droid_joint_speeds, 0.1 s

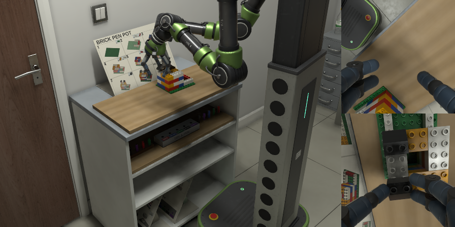R joints -34 21 77 -29 -74 -136, 565 34 139, -7 -7 -99, -98 18 5, 24, tips 0 -19 144, 12 23 147, -12 23 146. L joints -9 -13 128 -26 -84 -141, 416 219 206, 0 0 -100, 82 57 0, 49, tips 0 34 145, 12 -32 146, -12 -32 146. Torso joints 772. Base. Camera -683 1331 930, 58 -63 -51, -75 -66 -3

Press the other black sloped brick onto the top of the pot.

[0.00, 0.01, -0.08, -0.01, 0.07, 0.03, 0.92, 0.000, 0.000, 0.000, 0.000, 0.000, 0.000, 0.000, 0.000, 0.000, 0.00, 0.00, 0.00, 0.00, 0.00, 0.00, 0.61, 0.000, 0.000, 0.000, 0.000, 0.000, 0.000, 0.000, 0.000, 0.000, 0.000, 0.000, 0.000, 0.00]
